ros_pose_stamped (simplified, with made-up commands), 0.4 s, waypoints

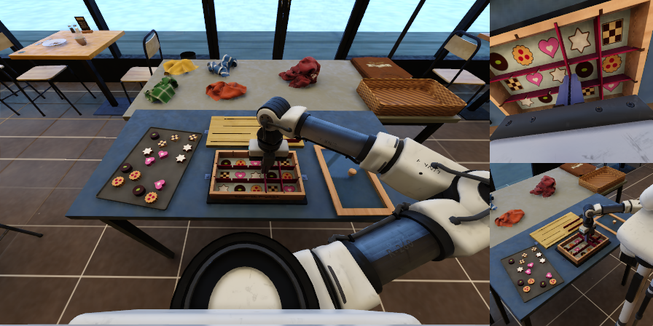R 597 -68 32, 0 1 -100, -1 -100 -1, 2. Base. Head 0 52. Camera 246 0 511, 62 0 -78, 0 -100 0
pose: {position: {x: 0.5967, y: -0.0677, z: 0.0324}, orientation: {x: -1.000, y: 0.007, z: 0.001, w: 0.004}}
gripper: {position: 0.0018}
base: {forward: 0.0000, left: 0.0000, turn_left: 0.000}
head: {pan: 0.000, tilt: 0.901}

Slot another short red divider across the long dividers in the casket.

pose: {position: {x: 0.5968, y: -0.0677, z: 0.0181}, orientation: {x: -1.000, y: 0.007, z: 0.000, w: 0.004}}
gripper: {position: 0.0000}
